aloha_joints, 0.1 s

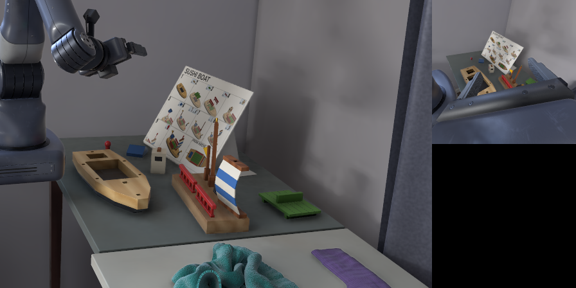R joints 83 23 104 55 111 13, 259 -208 406, 68 70 -21, 70 -54 48, 102. Torso joints 577. Base. Camera -253 -1737 689, 43 86 -28, 90 -43 8
[1.444, 0.403, 1.808, 0.961, 1.937, 0.230, 0.93, 0.577, 0.000, 0.000, 0.000]

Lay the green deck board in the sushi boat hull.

[1.351, 0.429, 1.747, 0.899, 1.917, 0.172, 0.93, 0.577, 0.000, 0.000, 0.000]
